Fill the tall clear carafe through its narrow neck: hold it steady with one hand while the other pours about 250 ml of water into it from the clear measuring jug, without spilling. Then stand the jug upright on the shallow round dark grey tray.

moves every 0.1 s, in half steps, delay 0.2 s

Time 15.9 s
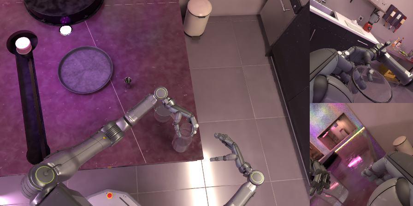C568 R596835325407527525527502596114t518487647i525624648m505625649r485625645l467623622e580821225 L556819338508537408400501491044t517476648i524417649m504413649r485407645l468397630e459820336

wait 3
R492494498 L492494498
hold
R492494498
hold
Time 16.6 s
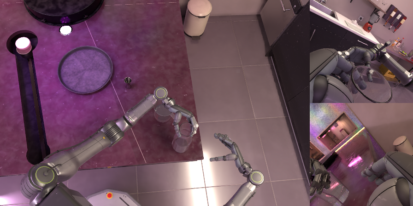C568 R596835324407527525527502596114t518487647i525624648m505625649r485625645l467623622e580821225 L555819338508537408400501491044t517476648i524417649m504413649r485407645l468397630e459820336

hold
hold
L498500492503500499500
L498502483504500500500
R497496498 L499502477506500501500
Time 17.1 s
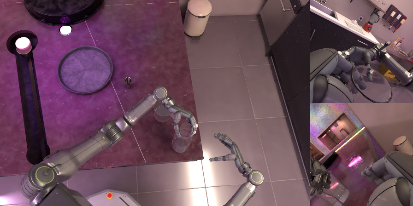C568 R596835324407527525527502596114t518487647i525624648m505625649r485625645l467623622e580821225 L555819338508537408400501491044t517476648i524417649m504413649r485407645l468397630e459821336

L498502476506500501500
L498502483
hold
L497500498
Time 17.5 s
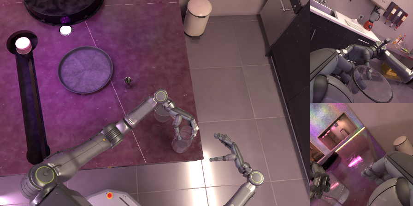C568 R596835324407527525527502596114t518487647i525624648m505625649r485625645l467623622e580821225 L556820334508541409400501491043t517476648i524417649m504413649r485407645l468397630e459823334

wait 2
Lt502473494i500511497m501509497r500504499l500501500
Lt499492501i500490499m501497499r500499499l499500500
Lt500525501i500456492m501469496r500487499l499490497
Lt501558486i501438482m500445486r500464493l498474489
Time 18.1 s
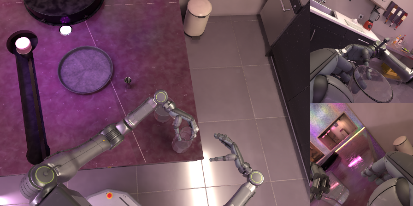C568 R596835324407527525527502596114t518487647i525624648m505625649r485625645l467623622e580821225 L556820333508541409400501491043t518476648i524417649m505413649r485407644l468397630e460823333

Lt502565477i500444479m499442479r500445480l498465479
Lt498543479r500456482l498467475
Lt498519487i500487491
Lt502511491m500494495r500490493
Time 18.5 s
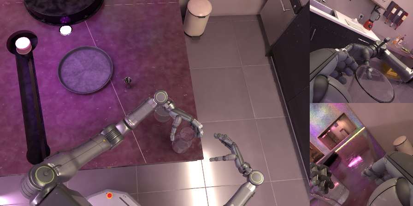C568 R596835324407527525527502596114t518487647i525624648m505625649r485625645l467623622e580821225 L556820334508541409400501491114t519524640i525358634m505362638r485372638l465373620e459823333

Lm500497498l499495494
Lt501501498l499496495
Lt500501498
Lt500500499i500501500m500501500r500501501l500501501
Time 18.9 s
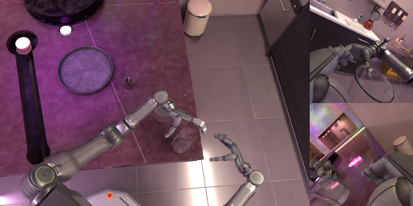C568 R596835324407527525527502596114t518487647i525624648m505625649r485625645l467623622e580821225 L556820334508541409400500491114t518543627i525346625m505346626r485346623l464353601e459823333

L496490511t500496502i500504504m500504504r500504504l502505506
L495476529t500494504i500505505m500505505r500505505l501504505
L491458557t500494504m500505505r500505505l501503503
L489440581t500496506i500505505m500505505r500506505l501503503
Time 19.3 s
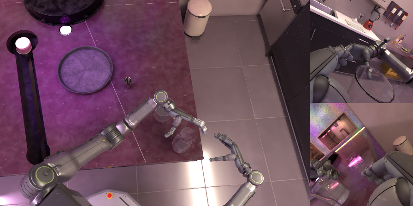C568 R596835324407527525527502596114t518487647i525624648m505625649r485625645l467623622e580821225 L556820334508541409400500491114t518543626i525347626m505346627r485346623l464353601e460823333

L487432592507500499500t500497505i500505504m500505504
L486434586516502500500t500498504i500501500m500501500
L483446571527502501500t500496501i500503501m500502500l500501502
L478458559537502503500t500501500i500501501m500501501l500498498
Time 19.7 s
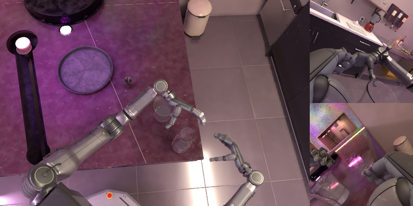C568 R596835324407527525527502596114t518487647i525624648m505625649r485625645l467623622e580821225 L555811347508542410400501491114t518536633i525353632m505353634r485353630l465357605e460812343

L469472551543502501500t500499500i500500501m500500501l500501501
L462482547546502501500t500495503i500501501m500501501
L454494548546502501500t500489506i500505502m500503501
L453502547545504502500t500501500i500501501m500500501l500499499
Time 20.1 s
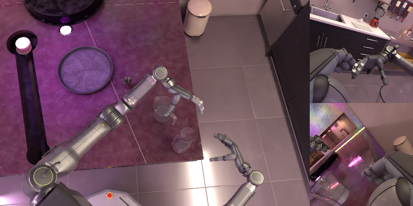C568 R596835324407527525527502596114t518487647i525624648m505625649r485625645l467623622e580821225 L552805358506556418400501493114t518535634i525355633m505354634r485354630l465357606e460801351

L449510545545504502500t500503498m500499500l501500500
L448514539545504502500t500501499i500500501m500501500
R486498501501498503500 L447520537546502503500t500503499i500499500m500500499l500500501
R468496507503494506500 L448526535546502503500t500503499
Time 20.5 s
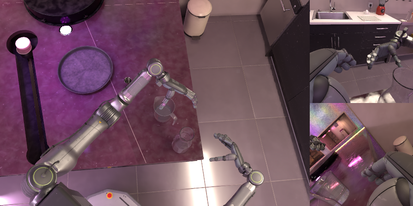C568 R596835324407527525527502596114t518487647i525624648m505625649r485625645l467623622e580821225 L543805369504579439400502495114t518532636i525356634m505355635r485354630l465357606e456800354

R440502521504490509500 L453530531545504502500t500504498m500499500
R416510535505488512500 L456538525545504502500
R409516535503488511500 L461544519545504502500
R419514525504490509500 L470550513545504502500
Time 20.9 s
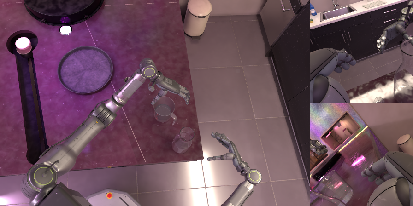C568 R591835326405523523524501597114t518487647i525624648m505625649r485625645l467623622e578822226 L534811377502593464400501496114t518534635i525355635m505355634r485354630l466359608e450805355

R445506512 L478546506540504502500
R471502502 L488540500533502503500
L495526497521502503500
hold
